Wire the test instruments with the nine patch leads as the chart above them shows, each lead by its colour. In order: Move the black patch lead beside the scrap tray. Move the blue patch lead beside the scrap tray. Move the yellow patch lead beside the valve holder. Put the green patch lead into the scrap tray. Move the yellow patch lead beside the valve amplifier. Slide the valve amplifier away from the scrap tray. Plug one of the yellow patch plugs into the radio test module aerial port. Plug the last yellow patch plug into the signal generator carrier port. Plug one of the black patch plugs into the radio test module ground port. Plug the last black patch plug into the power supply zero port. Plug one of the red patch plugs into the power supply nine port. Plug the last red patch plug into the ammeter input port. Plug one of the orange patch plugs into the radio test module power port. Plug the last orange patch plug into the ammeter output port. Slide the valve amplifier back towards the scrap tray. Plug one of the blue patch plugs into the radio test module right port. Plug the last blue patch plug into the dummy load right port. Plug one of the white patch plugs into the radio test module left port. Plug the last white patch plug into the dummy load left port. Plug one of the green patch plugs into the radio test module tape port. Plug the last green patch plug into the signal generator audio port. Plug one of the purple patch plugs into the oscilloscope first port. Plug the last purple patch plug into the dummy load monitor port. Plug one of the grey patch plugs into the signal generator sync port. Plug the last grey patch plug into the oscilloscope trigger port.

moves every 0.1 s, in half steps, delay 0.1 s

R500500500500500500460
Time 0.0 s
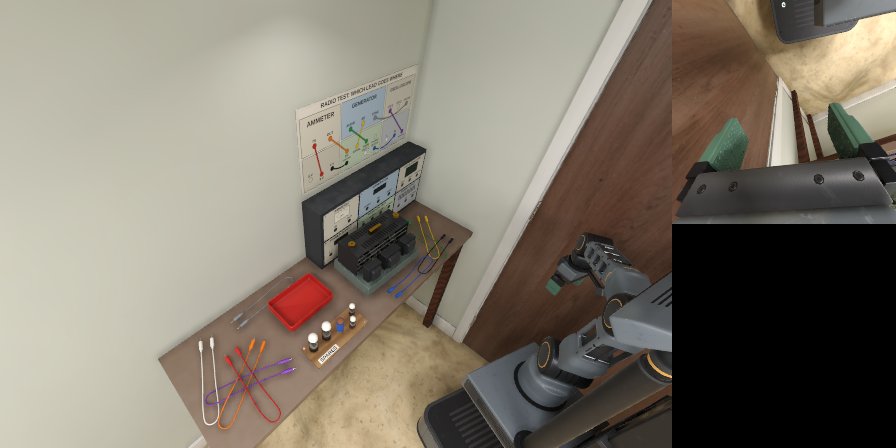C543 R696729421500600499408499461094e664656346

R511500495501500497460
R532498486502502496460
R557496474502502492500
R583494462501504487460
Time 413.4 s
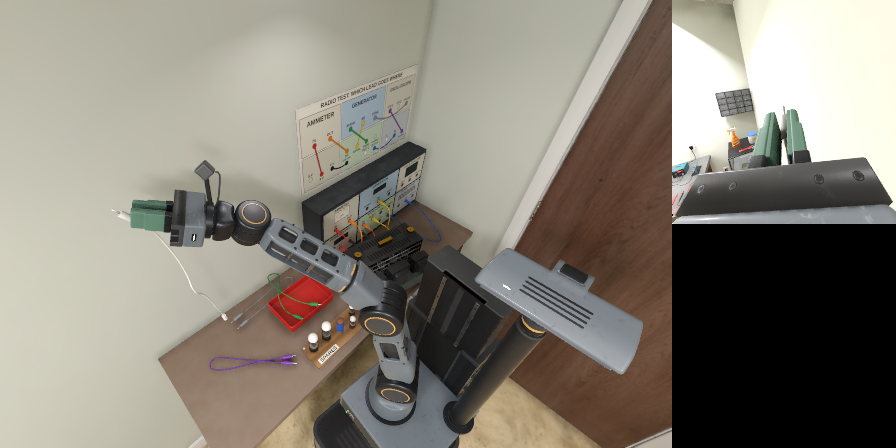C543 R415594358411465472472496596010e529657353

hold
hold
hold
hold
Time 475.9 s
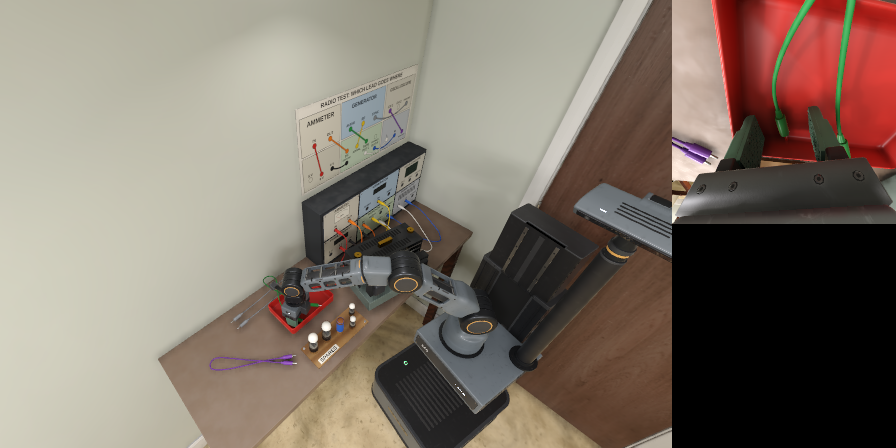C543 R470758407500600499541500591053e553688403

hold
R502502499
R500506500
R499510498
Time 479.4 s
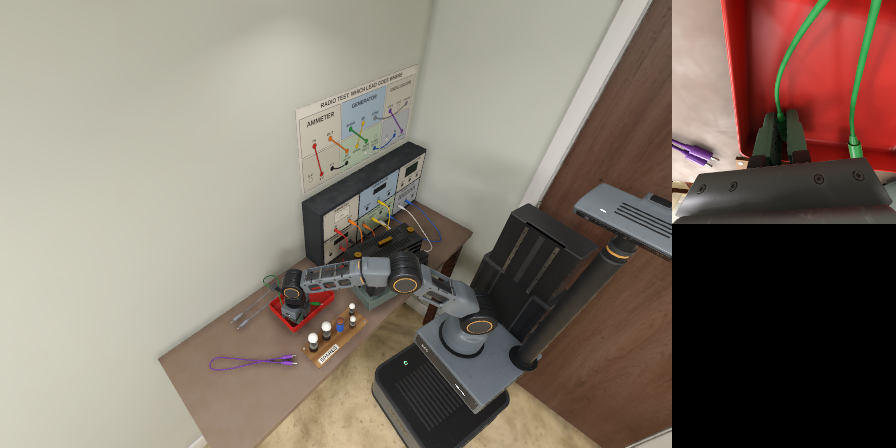C543 R470759407500600497544502590010e553688403

R504442492478526500500
R508428487476532499500
R507414486472538502500
R502406489470542505500
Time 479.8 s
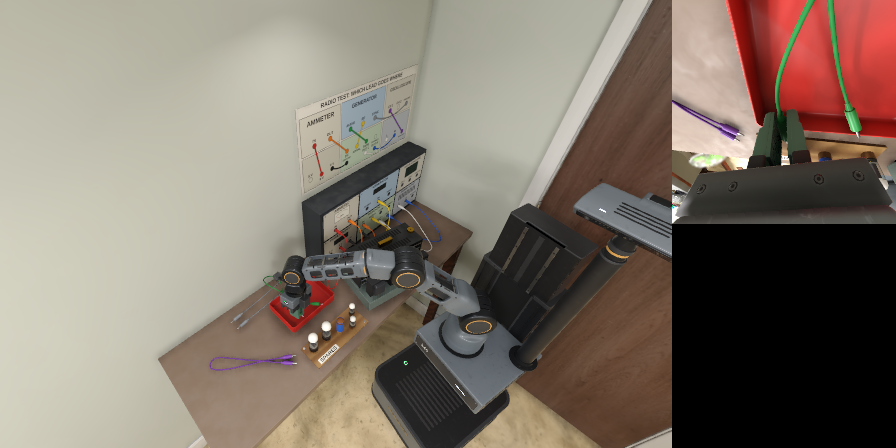C543 R471745405497598481562517577010e557683406

R497396495469544508500
R496382498468546509500
R499364498462550508500
R503348498456552510500
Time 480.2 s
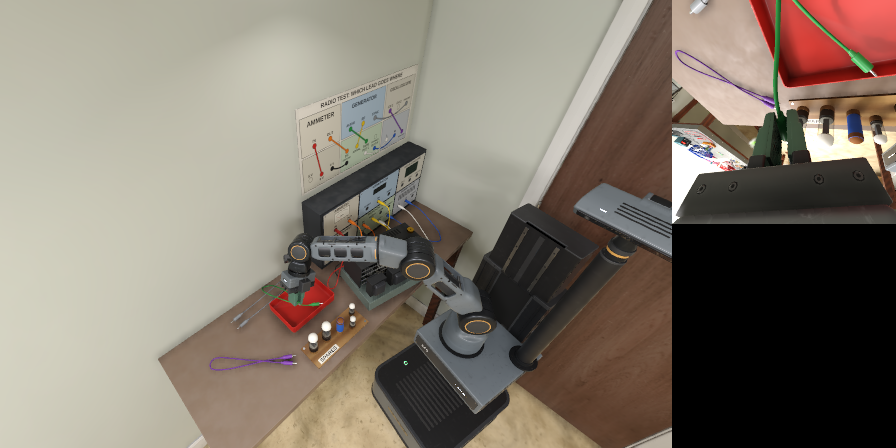C543 R471722404482591462581535547010e565676409

R506338498454554511500
R507332500454558511500
R508330504453558512500
R508330512452560515500
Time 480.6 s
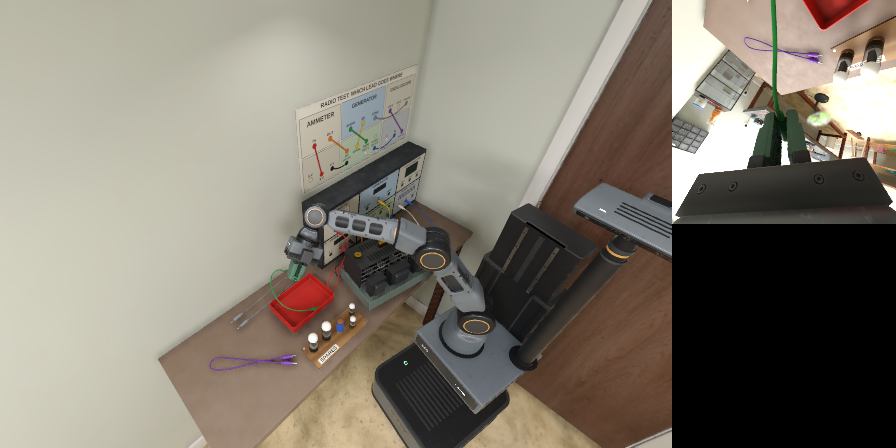C543 R472688404457574448587549497010e575668410

R511334517452558515500
R515336519452558515500
R518340520451556516500
R522344522449554517500
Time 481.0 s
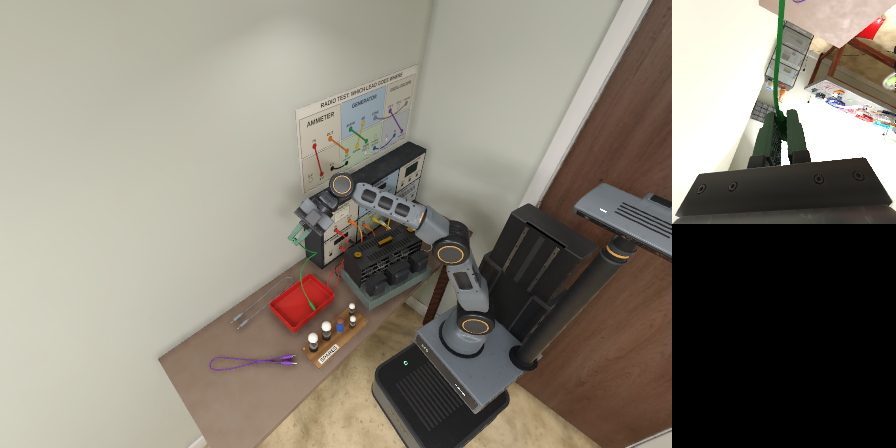C543 R474653407428549451569548446010e586662409

R526350521447552518500
R529358522447546521500
R531380518453536519500
R529398515460528519500
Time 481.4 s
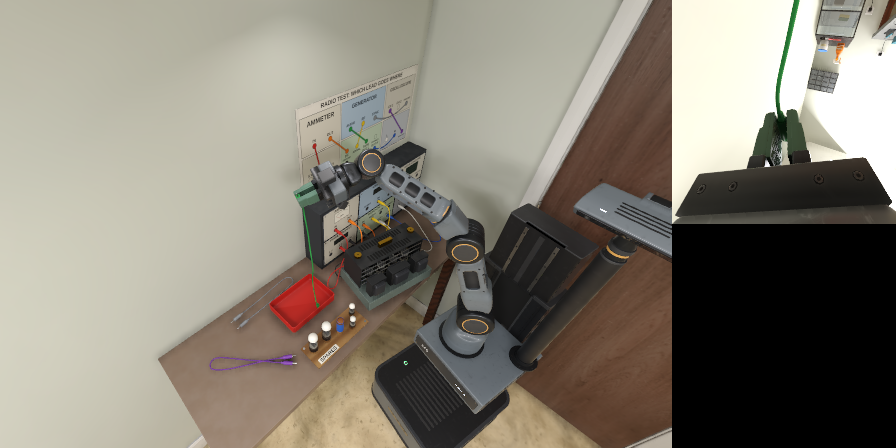C543 R480622412408522467538528412010e593659407

R528416510466520518500
R527426508468516516500
R527432508472516516500
R526436507474514515500
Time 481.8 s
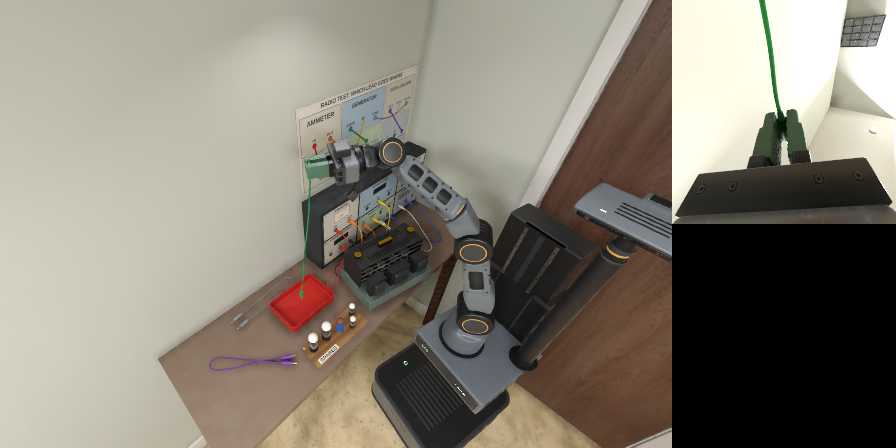C543 R486604414402504478522508403010e596658406

R520450506477512513500
R513468506485508510500
R507484503492504506500
hold
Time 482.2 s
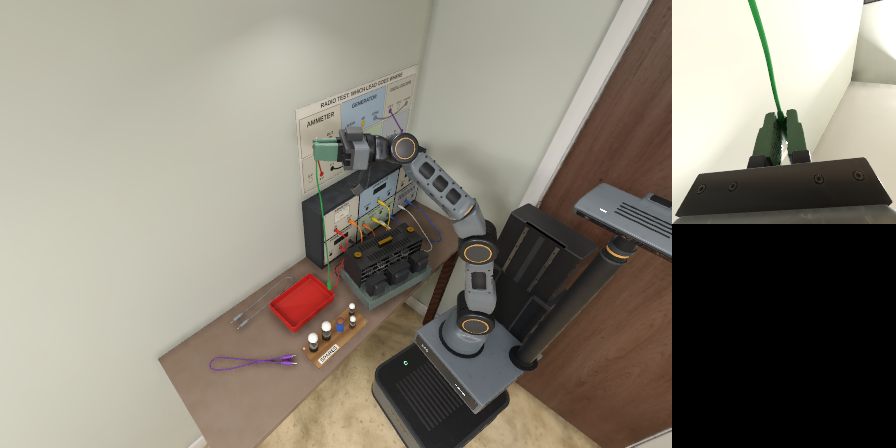C543 R490595415401493486514496401010e598658405

hold
hold
hold
hold
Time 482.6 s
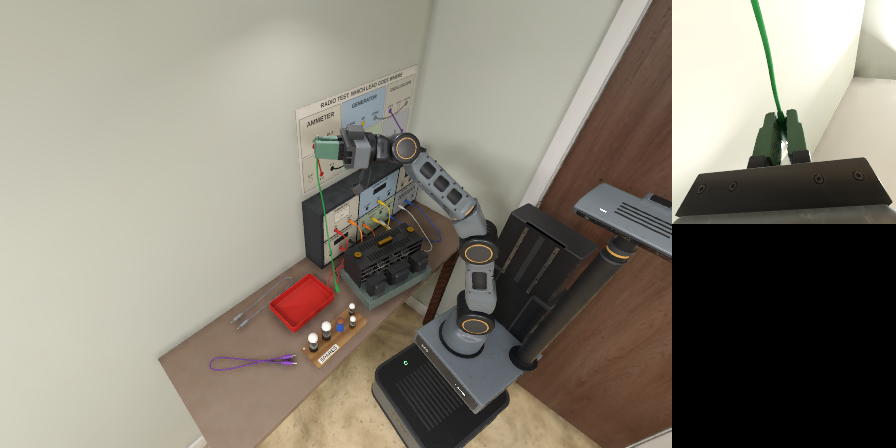C543 R490595415401493486514495401010e598658405

hold
hold
hold
hold
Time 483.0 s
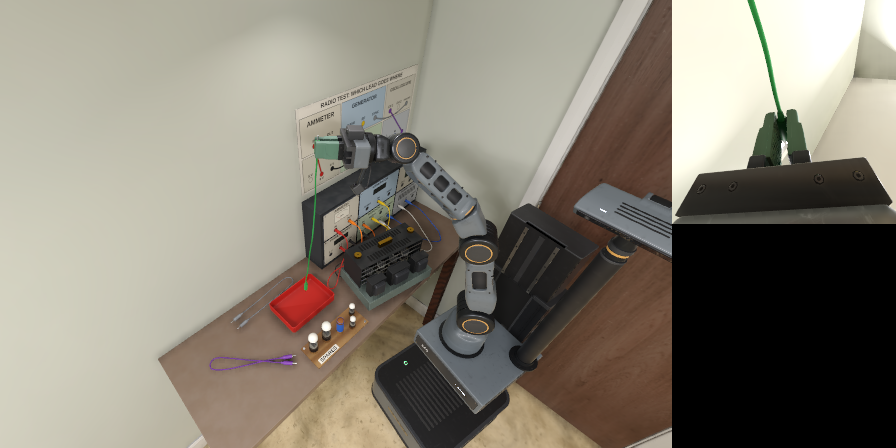C543 R490595415401493486514495401010e598658405

hold
hold
hold
hold
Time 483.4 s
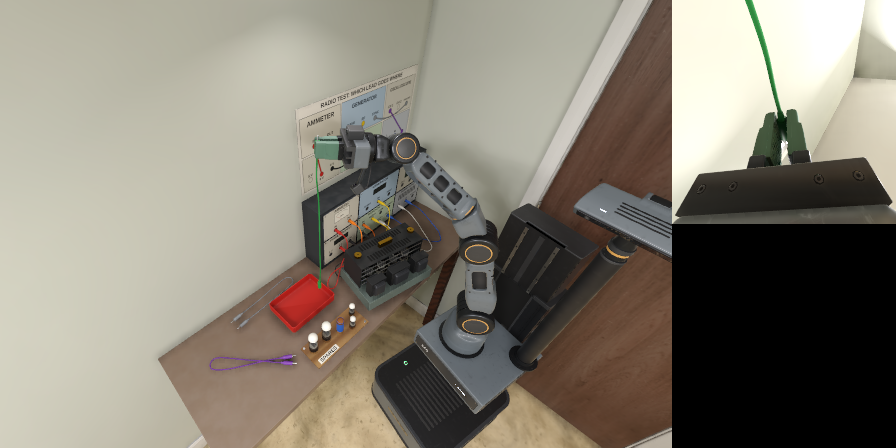C543 R490595415401493486514495401010e598658405

hold
hold
hold
hold
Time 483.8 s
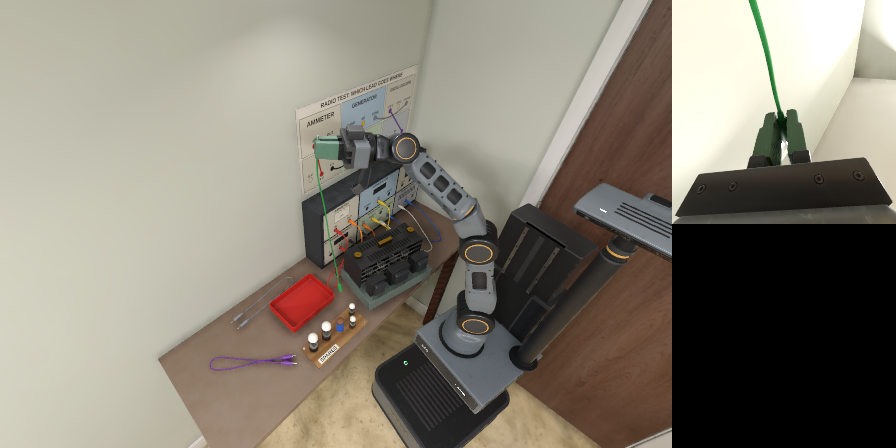C543 R490595415401493486514495401010e598658405

hold
hold
hold
hold
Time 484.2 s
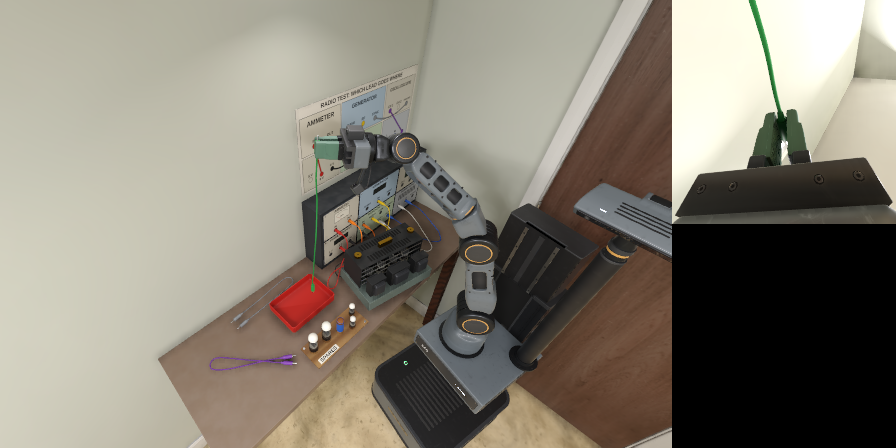C543 R490595415401493486514495401010e598658405

hold
hold
hold
hold
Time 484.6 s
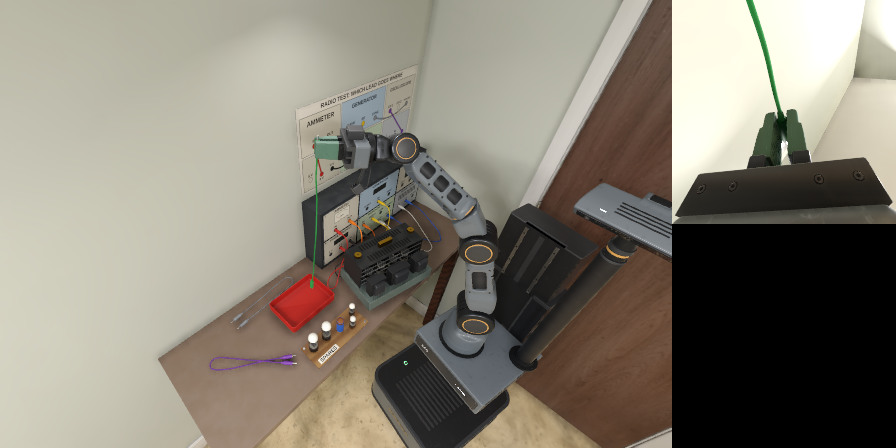C543 R490595415401493486514495401010e598658405

hold
hold
hold
hold
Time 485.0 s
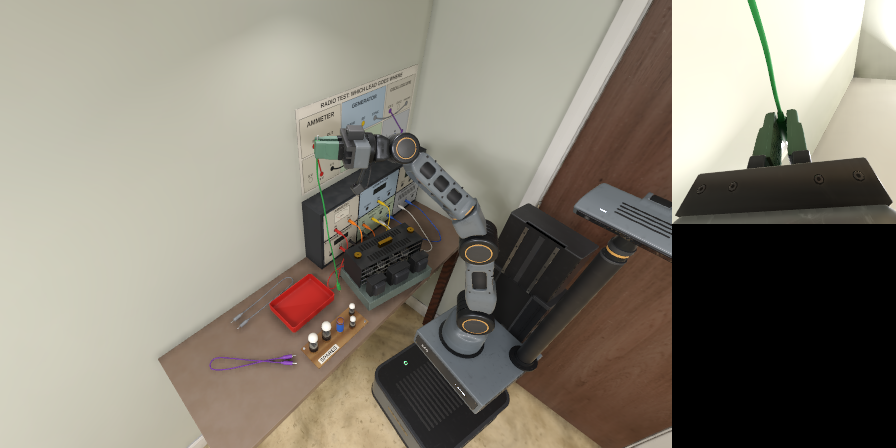C543 R490595415401493486514495401010e598658405

hold
hold
hold
hold
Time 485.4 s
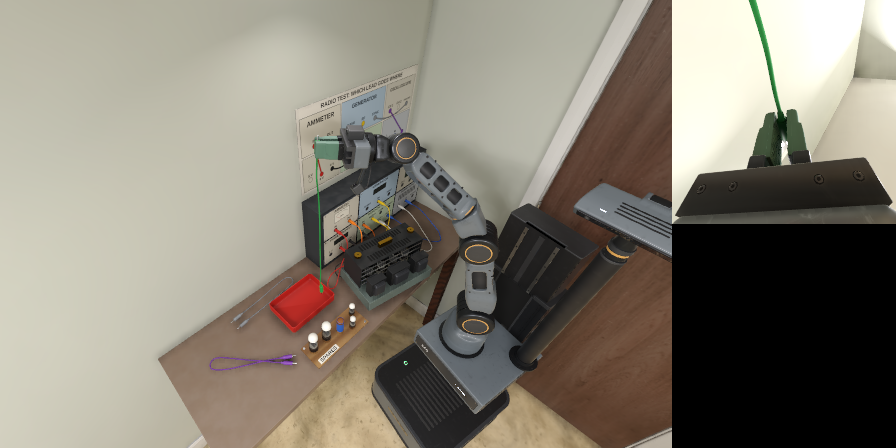C543 R490595415401493486514495401010e598658405

hold
hold
hold
hold
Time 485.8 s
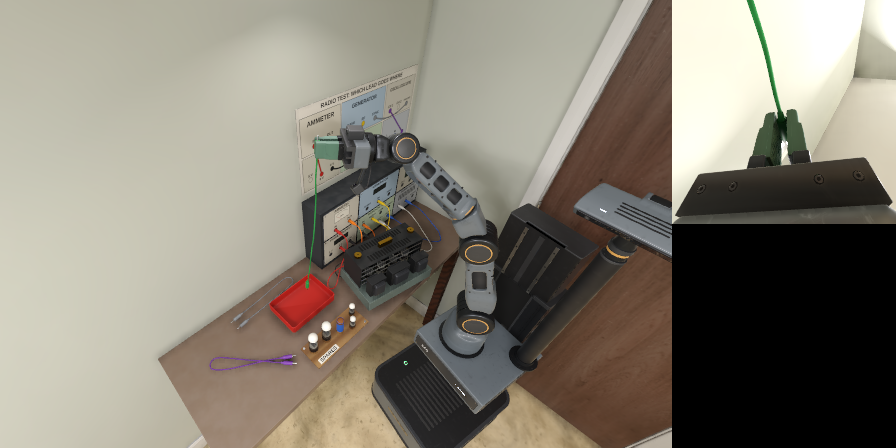C543 R490595415401493486514495401010e598658405

hold
hold
hold
hold
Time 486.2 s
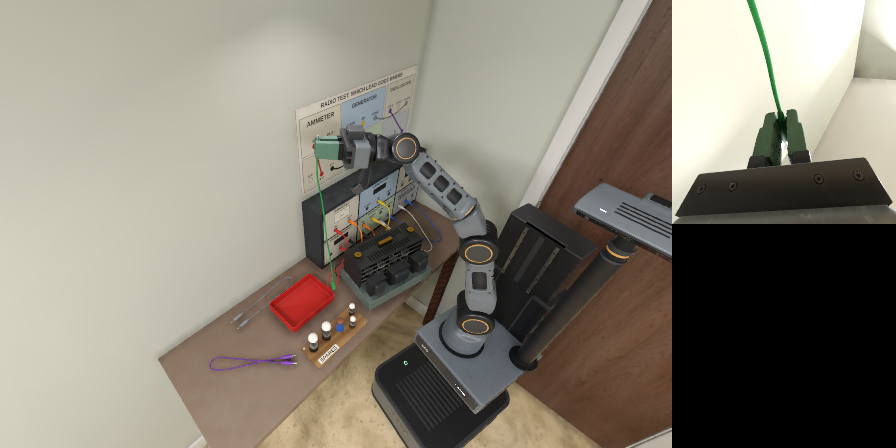C543 R490595415401493486514495401010e598658405

hold
hold
hold
hold
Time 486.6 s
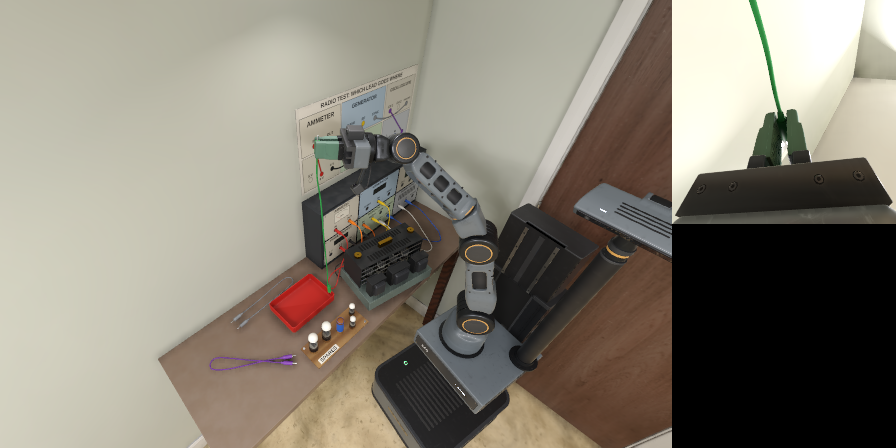C543 R490595415401493486514495401010e598658405

hold
hold
hold
hold
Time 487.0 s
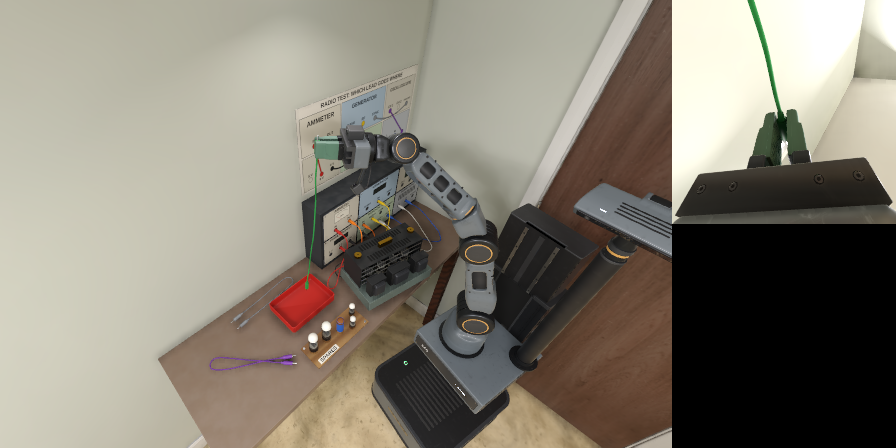C543 R490595415401493486514495401010e598658405

hold
hold
hold
hold
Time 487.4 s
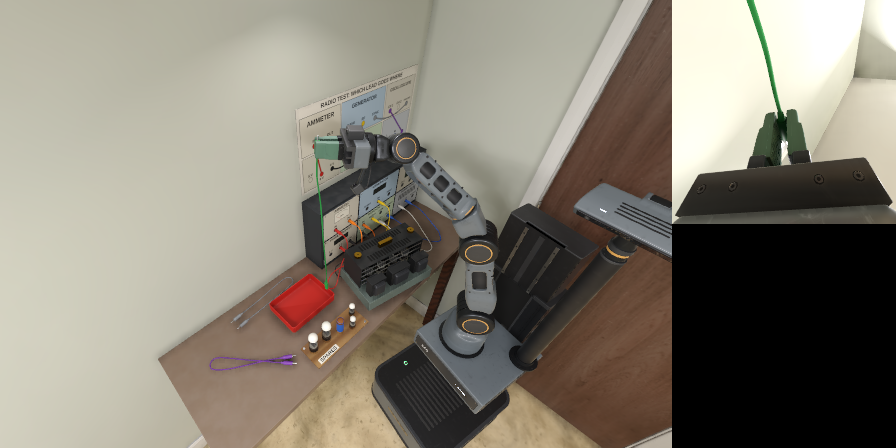C543 R490595415401493486514495401010e598658405

hold
hold
hold
hold
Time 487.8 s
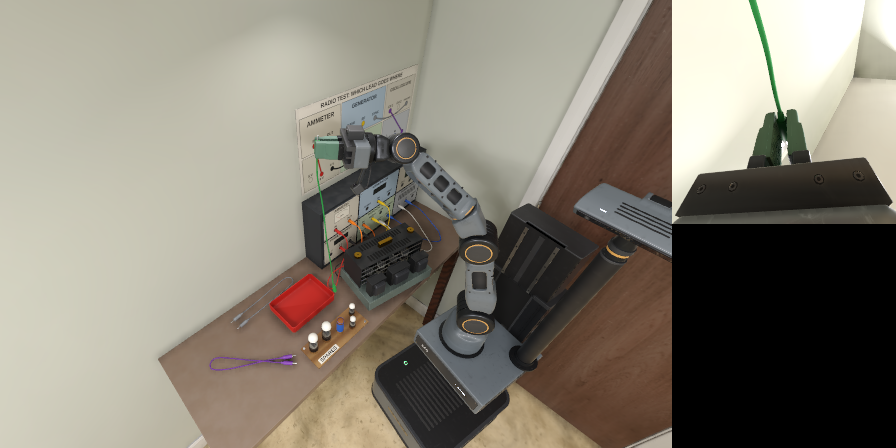C543 R490595415401493486514495401010e598658405

hold
hold
hold
hold
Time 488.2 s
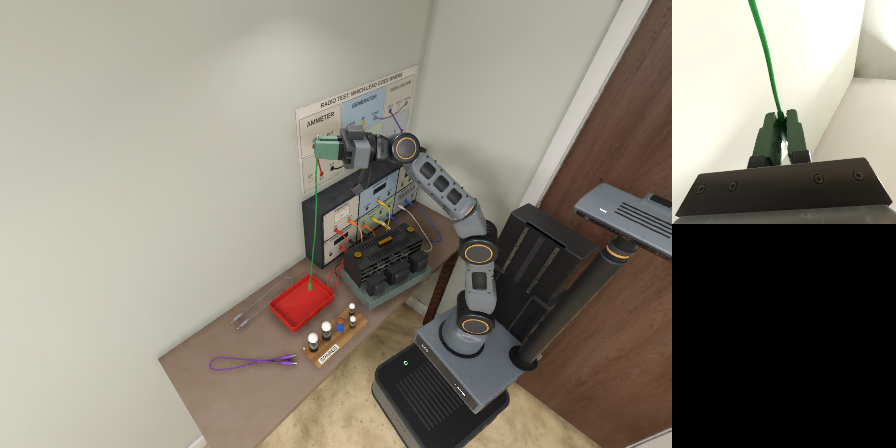C543 R490595415401493486514495401010e598658405

hold
hold
hold
hold
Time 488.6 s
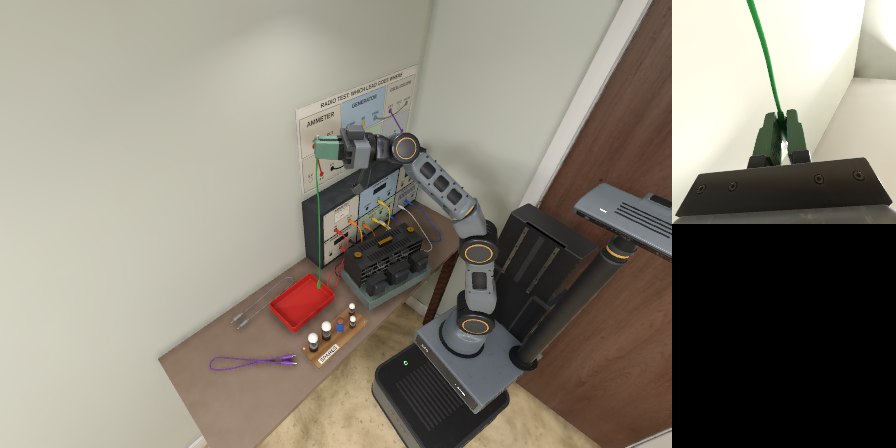C543 R490595415401493486514495401010e598658405

hold
hold
hold
hold
